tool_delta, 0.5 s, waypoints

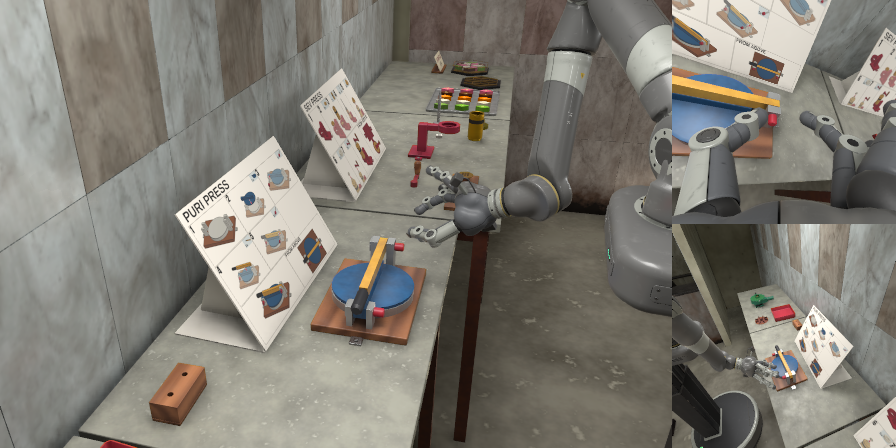R 176 622 1215, -78 42 47, 32 -37 87, 43, tips 0 -34 175, 30 124 157, 0 32 178, -30 125 157. Base. Camera 784, -1 46 89, 100 1 0

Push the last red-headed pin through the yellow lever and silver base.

done
